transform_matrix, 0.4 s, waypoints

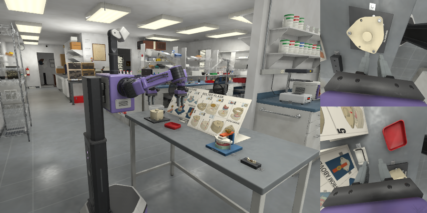R 539 -151 159, -2 0 -100, -100 -1 2, 30. L 407 89 140, 0 0 -100, -100 2 0, 26. Base. Camera -401 -1299 471, 53 82 -22, 84 -54 1
right matrix: 0.012 -1.000 -0.015 0.539 -1.000 -0.012 -0.004 -0.151 0.004 0.015 -1.000 0.159; gripper: 0.030
left matrix: -0.020 -1.000 -0.003 0.407 -1.000 0.020 0.003 0.089 -0.003 0.003 -1.000 0.140; gripper: 0.026
base: 0.000 0.000 0.000

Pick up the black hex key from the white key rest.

right matrix: 0.013 -1.000 -0.004 0.589 -1.000 -0.013 0.000 -0.117 0.000 0.004 -1.000 0.087
left matrix: -0.020 -1.000 -0.004 0.407 -1.000 0.020 0.002 0.089 -0.002 0.004 -1.000 0.140
